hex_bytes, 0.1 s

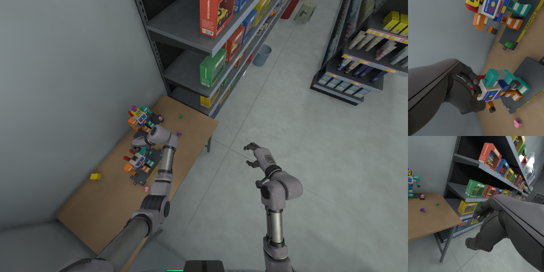R 215 649 184, -29 90 31, -7 -34 94, 50, tips 15 15 124, 23 79 125, 5 79 125, -11 40 66, -27 37 60. L -352 744 227, -31 78 -54, 86 -1 -51, 41, tips 15 -19 124, 23 -75 125, 5 -74 126, -11 -40 66, -27 -38 59. Base. Head 0 66. Camera 980, 0 91 41, 100 0 0

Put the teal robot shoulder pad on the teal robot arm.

8008008008008008007B080080080080080080080080080080080080080080080074186F81986F85D9398887FE8278008047DC8018007D4800800800800800800800800800800800800
